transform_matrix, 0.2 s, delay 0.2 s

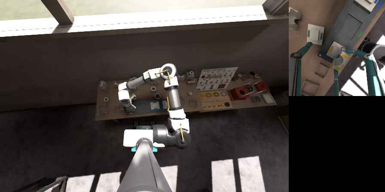R 294 154 101, 0 0 -100, -99 -11 0, 112, tips 0 -101 198, 39 19 202, -39 18 202. Base. Camera 46 -1 1060, 36 0 -93, 1 -100 0
matrix: 0.113 -0.994 -0.002 0.294 -0.994 -0.113 0.000 0.154 0.000 0.002 -1.000 0.101; gripper: 0.112; thumb: 0.000 -0.101 0.198; index: 0.039 0.019 0.202; middle: -0.039 0.018 0.202
base: 0.000 0.000 0.000

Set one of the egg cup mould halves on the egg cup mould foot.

matrix: 0.114 -0.994 -0.003 0.297 -0.994 -0.114 0.000 0.153 0.000 0.003 -1.000 0.097; gripper: 0.097; index: 0.022 0.016 0.200; middle: -0.022 0.014 0.200
